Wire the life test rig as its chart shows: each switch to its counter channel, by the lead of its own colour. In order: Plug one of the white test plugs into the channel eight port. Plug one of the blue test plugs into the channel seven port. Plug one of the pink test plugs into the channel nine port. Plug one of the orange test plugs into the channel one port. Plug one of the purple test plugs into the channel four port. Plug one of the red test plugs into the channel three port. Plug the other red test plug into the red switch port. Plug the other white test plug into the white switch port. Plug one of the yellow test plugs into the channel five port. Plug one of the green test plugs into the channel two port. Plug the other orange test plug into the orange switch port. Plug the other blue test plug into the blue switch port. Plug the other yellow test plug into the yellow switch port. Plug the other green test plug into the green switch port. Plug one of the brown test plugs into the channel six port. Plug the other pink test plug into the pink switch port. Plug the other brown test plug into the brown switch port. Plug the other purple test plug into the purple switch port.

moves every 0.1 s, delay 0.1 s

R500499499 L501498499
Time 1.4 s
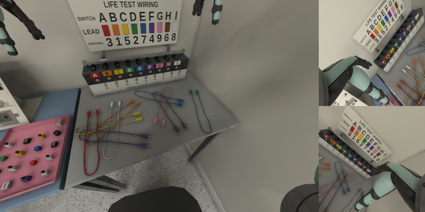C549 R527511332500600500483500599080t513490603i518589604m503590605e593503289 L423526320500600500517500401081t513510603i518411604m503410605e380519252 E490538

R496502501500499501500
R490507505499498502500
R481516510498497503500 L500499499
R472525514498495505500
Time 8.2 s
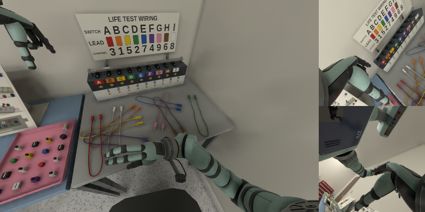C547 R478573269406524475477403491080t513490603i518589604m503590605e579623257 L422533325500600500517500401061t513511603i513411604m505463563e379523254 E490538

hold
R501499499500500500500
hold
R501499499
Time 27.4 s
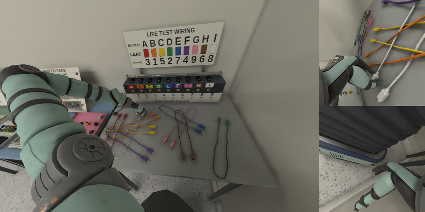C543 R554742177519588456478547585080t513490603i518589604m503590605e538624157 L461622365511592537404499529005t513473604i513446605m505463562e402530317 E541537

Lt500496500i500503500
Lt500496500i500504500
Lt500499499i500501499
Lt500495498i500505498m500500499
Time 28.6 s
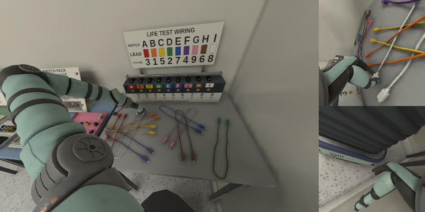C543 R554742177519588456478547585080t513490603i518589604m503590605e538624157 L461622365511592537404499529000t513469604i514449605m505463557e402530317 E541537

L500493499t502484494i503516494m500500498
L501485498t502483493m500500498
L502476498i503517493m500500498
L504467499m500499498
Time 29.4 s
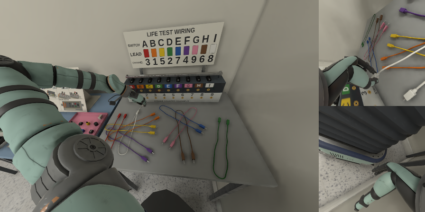C543 R554742177519588456478547585080t513490603i518589604m503590605e538624157 L467601365510592538404499528000t511468603i517450605m505462553e401521310 E541537

L538471501500498500500
L545484501500498500500
L549493501501497499500t506484494
L550497501501497498500
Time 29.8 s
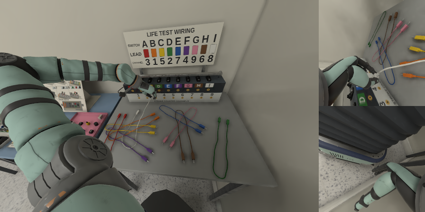C543 R554742177519588456478547585080t513490603i518589604m503590605e538624157 L484591366509592539403498525000t512468604i517450605m505462553e404522314 E541537

L550497501501497498500e517543533
L551497501501496499500
L552497501502497499500t506484493i499517492
L551498501502497499500
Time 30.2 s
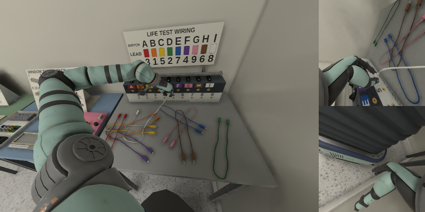C543 R554742177519588456478547585080t513490603i518589604m503590605e538624157 L506590367508591540402500520000t513468604i517450605m505462553e411539328 E541537

L551499500502497500500
L551499499501497500500t504482493i502515494
L550499500501497499500
L550501500502497499500
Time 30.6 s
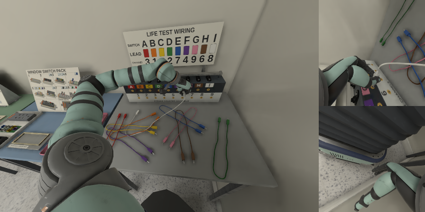C543 R554742177519588456478547585080t513490603i518589604m503590605e538624157 L528590368506591541401500515000t518469604i514450604m505462552e429551339 E541537

L548508499502498500500t499483493
L544517499502498500500
L536529500501498500500
L527537500501499500500
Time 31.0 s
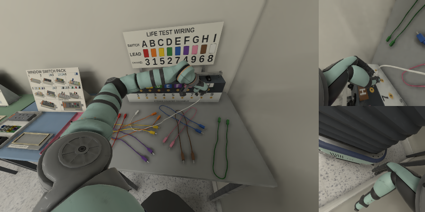C543 R554742177518588456478547585080t513490603i518589604m503590605e537624157 L547596368505590543401500511000t517469604i514450605m505462552e448558343 E541537

L518535503e520519498
L511529506501500500500e514514497
L505520507e509511497
L502512506e505507498
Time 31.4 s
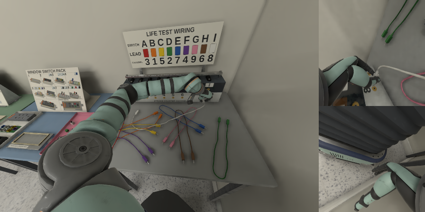C543 R554742177519588456478547585080t513490603i518589604m503590605e537624157 L555610371504590543401500510000t517468604i514450605m505462552e458567342 E541537

L501507504e503504499
L500502503
L500500501t499483493i502516493
hold
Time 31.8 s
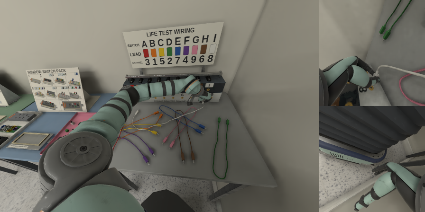C543 R554742177519588456478547585080t513490603i518589604m503590605e537624157 L555613373504590544401500510000t517468604i514450605m505462552e459568342 E541537

hold
hold
hold
hold
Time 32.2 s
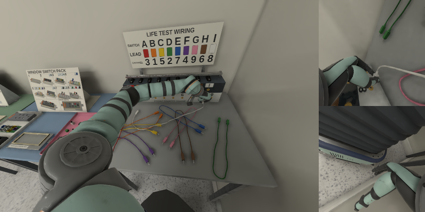C543 R554742177519588456478547585080t513490603i518589604m503590605e537624157 L555614373504590544401500510000t515468604i513450605m505462552e460569342 E541537

L499498499
Lt499484493
hold
hold
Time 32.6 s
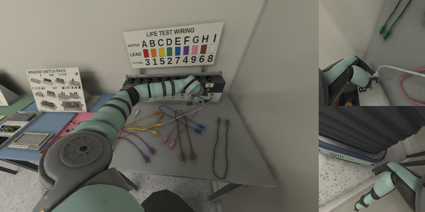C543 R554742177519588456478547585080t513490603i518589604m503590605e537624157 L555613373504590544401500510000t514469604i513450605m505462552e459569342 E541537

hold
hold
L499499501503501499500
L499499503506502499500
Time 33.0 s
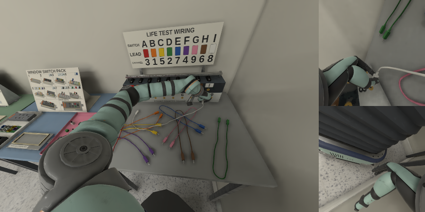C543 R554742177519588456478547585080t513490603i518589604m503590605e537624157 L555613373505590544401500510000t513469604i513450604m505462552e459569342 E541537

L499499503506502499500
L500499502504502499500
L500499502
L500499503
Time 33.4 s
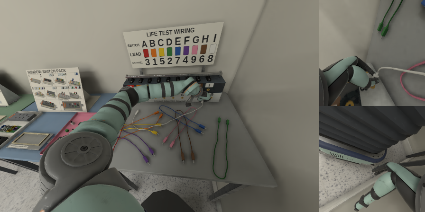C543 R554742177519588456478547585080t513490603i518589604m503590605e537624157 L555614375507586550401500513000t513469604i513450604m505462552e458569341 E541537

L500499503
L500498503
hold
L499499503
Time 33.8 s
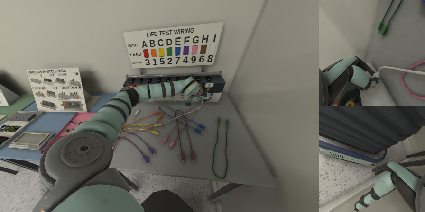C543 R554742177518588456478547585080t513490603i518589604m503590605e537624158 L555614376507586550401500514000t514469604i513450604m505462552e459570342 E541537

hold
hold
hold
hold
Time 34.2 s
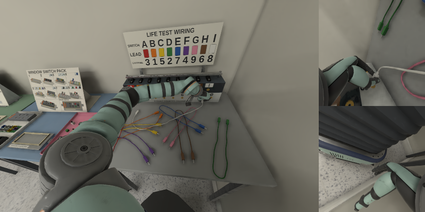C543 R554742177518588456478547585080t513490603i518589604m503590605e537624158 L555614376507586550401500514000t514469604i513450604m505462552e459570342 E541537

hold
hold
hold
L499499499
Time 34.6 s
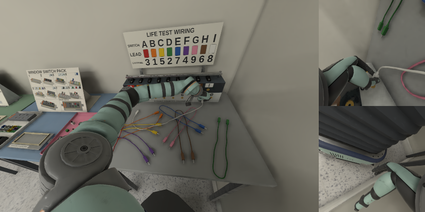C543 R554742177518588456478547585080t513490603i518589604m503590605e538624158 L555614376507586550401500514000t514469604i513450604m505462552e459570342 E541537

L498499496
L498499495
L499498494
hold
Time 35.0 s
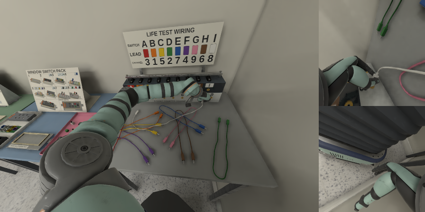C543 R554742177518588456478547585080t513490603i518589604m503590605e537624157 L555614374507586550401500513000t513469604i513450604m505462552e458570341 E541537

L499498497
hold
hold
hold
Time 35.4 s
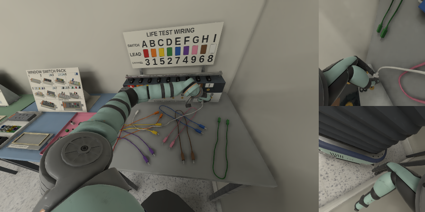C543 R554742177519588456478547585080t513490603i518589604m503590605e537624157 L555614373507586550401500513000t513469604i513450604m505462552e458570341 E541537

L501497501497499501500
L501497502495497501500
L501498502495497501500
L500498502496498500500
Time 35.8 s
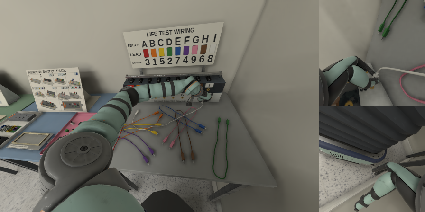C543 R554742177519588456478547585080t513490603i518589604m503590605e537624157 L555614374505588546401500511000t513469604i513450604m505462552e459569341 E541537

L500498502
L500498503500499500500
L500498503
L500499503
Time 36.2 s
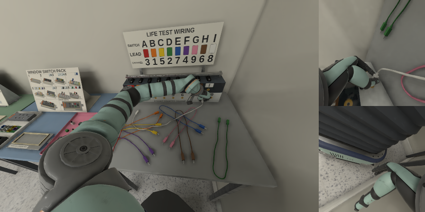C543 R554742177519588456478547585080t513490603i518589604m503590605e537624157 L555614376504590544400500509000t512469604i513450604m505462552e460569341 E541537

hold
hold
hold
hold
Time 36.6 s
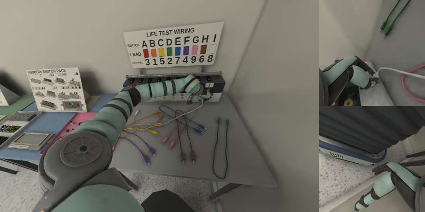C543 R554742177518588456478547585080t513490603i518589604m503590605e537624157 L556614376504590544400500509000t513469604i513450604m505462552e461569342 E541537

hold
hold
L499498501500501500500t502478491i504519492
L498498501t504468482i506530483m500500501
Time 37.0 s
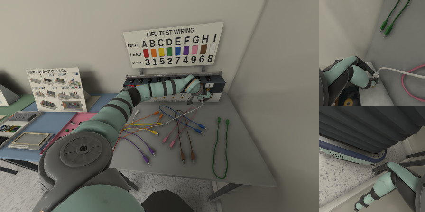C543 R554742177518588456478547585080t513490603i518589604m503590605e537624157 L556614376504590544400500509000t513469604i513450604m505462552e461569342 E541537

L498498504t505464478i507533479
L499499507
L499500509i507533479
L499500510m500500499
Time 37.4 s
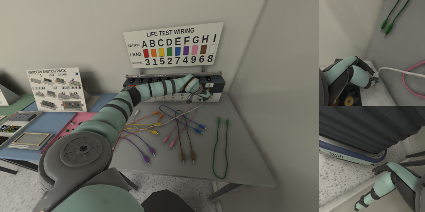C543 R554742177518588456478547585080t513490603i518589604m503590605e538624158 L555614378504590544401500510000t513468604i514450604m505462553e461569342 E541537

L498499511
L498500513
hold
hold
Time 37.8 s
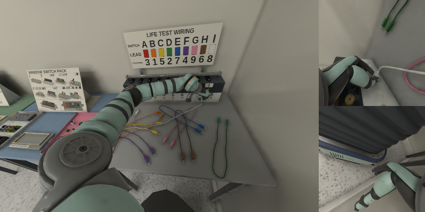C543 R554742178518588456478547585080t513490603i518589604m503590605e537624158 L555614381505590543401500511000t515468604i514450604m505462552e462569342 E541537

L499500505
L500499502
hold
hold
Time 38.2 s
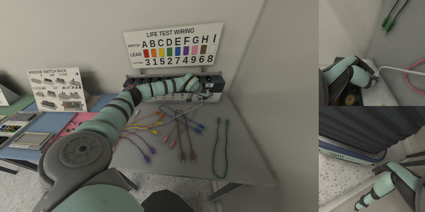C543 R554742177518588456478547585080t513490603i518589604m503590605e538624158 L556614380504590544401500510000t515468604i514450604m505462552e462569342 E541537

hold
L499498500
L499498498500500500500
L499498498
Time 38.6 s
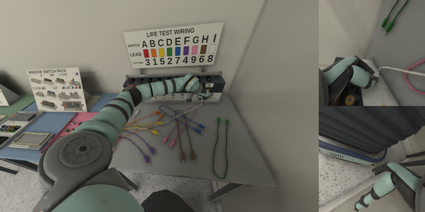C543 R554742177518588456478547585080t513490603i518589604m503590605e537624158 L556614379504590544401500510000t514468604i514450604m505462552e462569342 E541537

Lt504472486i505527486
Lt501490497i501510497
Lt500501500i501500500
L500498499t500501500i500499500
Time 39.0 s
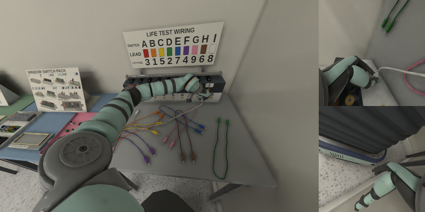C543 R554742177519588456478547585080t513490603i518589604m503590605e537624157 L555614379504590544401500510000t513469604i513449605m505462552e461569341 E541537

Lt500501499i500499499
Lt501501499i500498499
Lt500502500i500497500
Lt500502500
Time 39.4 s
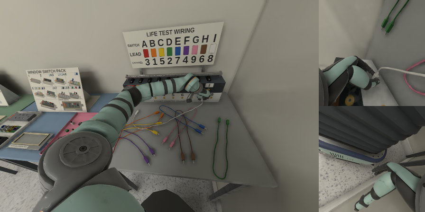C543 R554742177519588456478547585080t513490603i518589604m503590605e537624157 L556614379504590544401500510004t514471604i514447604m505462552e462569341 E541537

L499497498i500500501
L498490493500501500500t500504500i500501500m500501504
L497483488500504500500m500502506
L495484485500509500500t499503500i499500500m500502506
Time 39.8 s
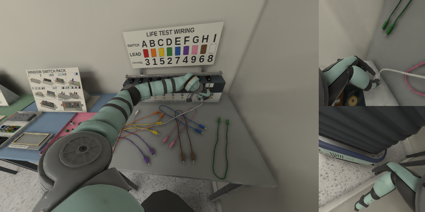C543 R554742177518588456478547585080t513490603i518589604m503590605e537624157 L555611377505590544401500512007t514474604i514446605m505463554e461568341 E541537

L494490483500515500500m500500503
L493495484499518500500t499501501i499499501m500500502
L493498486499518500500i500499500m500500502
L493499486499518500500m500500502
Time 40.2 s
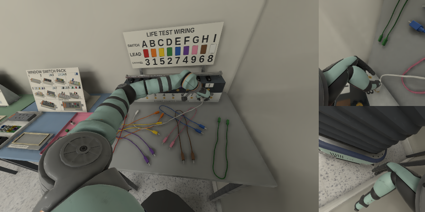C543 R554742177519588456478547585080t513490603i518589604m503590605e537624157 L553608370514590541406500533009t513477604i513445606m505464559e456566342 E541537

L493499486499518500500m500500502
L493499486499518501500
L494499486500518501500m500499502
L494500486500518500500
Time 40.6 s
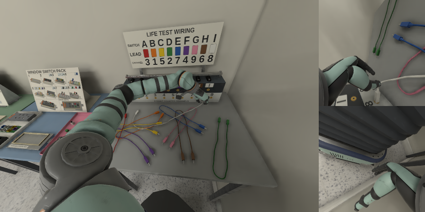C543 R554742177519588456478547585080t513490603i518589604m503590605e538624157 L550608364524590535418499558010t513477605i513445605m505464561e453566342 E541537

L493500487499518500500
L493499487499518501500
L494499486499518501500
L494499486499518500500
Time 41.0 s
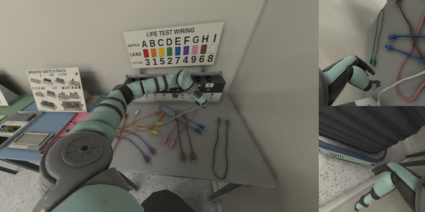C543 R554742177519588456478547585080t513490603i518589604m503590605e538624157 L548608358533591527437500578010t513477605i513445605m505463562e453567342 E541537

L494499487500518500500
L494500487500518501500
L494500487500518501500
L494499487500518501500
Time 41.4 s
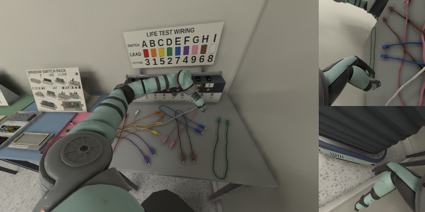C543 R554742177519588456478547585080t513490603i518589604m503590605e538624157 L546609352539591517461500592010t513477605i513445605m505463562e454566342 E541537

L494499487500517501500
L494499486500517501500
L494499486500518501500
L495499487500518501500
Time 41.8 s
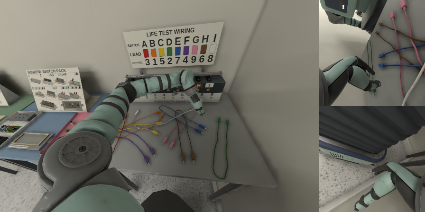C543 R554742177519588456478547585080t513490603i518589604m503590605e537624157 L543609347541591506487499599010t513477605i513445605m505463562e457565342 E541537

L494500487499518501500
L494499486500518500500
L494499486500518500500
L495499487500518501500
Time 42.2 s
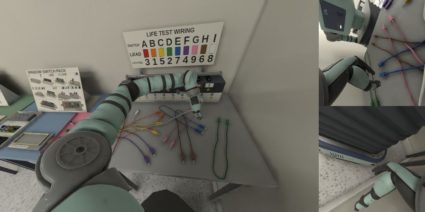C543 R554742177519588456478547585080t513490603i518589604m503590605e537624157 L541609341541591495514500599010t513477605i513445605m505463562e461563343 E541537

L495499487500518501500
L495499487500517501500
L494500486500517501500
L494501486501518501500
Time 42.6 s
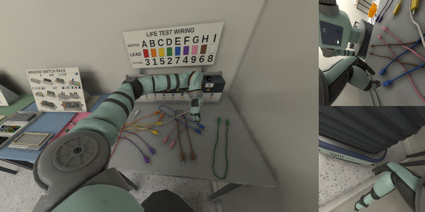C543 R554742177518588456478547585080t513490603i518589604m503590605e537624157 L538610335537592484540500592010t513477605i513445605m505463562e465560342 E541537

L495503487501517501500
L496505490500513500500
L498506493500508500500
L499505496500504500500
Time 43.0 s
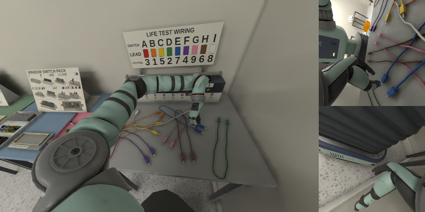C543 R554742177518588456478547585080t513490603i518589604m503590605e537624157 L536612330532592477559500580010t513477605i513445605m505463562e469559342 E541537

L499504498
L499502499
L499500500
hold
